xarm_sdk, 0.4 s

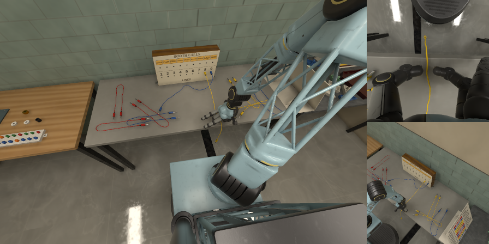R 440 -130 27, 5 6 -100, -3 100 6, 21, tips 0 -23 158, 30 123 159, 0 21 160, -30 125 157. Base. Camera 8 194 781, 52 -8 -85, -14 -99 0
arm.set_servo_cartesian([439.9, -129.7, 27.5, 176.7, 3.1, -178.6])
arm.set_gripper_position(115)
arm.move_thumb(0.0, -22.8, 157.8)
arm.move_index(30.3, 122.8, 158.8)
arm.move_middle(0.0, 21.2, 160.3)
arm.move_ring(-30.3, 124.9, 156.8)
base.move(0.0, 0.0, 0.0)

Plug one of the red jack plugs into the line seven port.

arm.set_servo_cartesian([439.4, -129.9, 5.5, 176.7, 3.0, -178.6])
arm.set_gripper_position(113)
arm.move_thumb(0.0, -23.2, 158.0)
arm.move_index(30.3, 125.2, 156.8)
arm.move_middle(0.0, 21.4, 160.5)
arm.move_ring(-30.3, 124.1, 157.0)
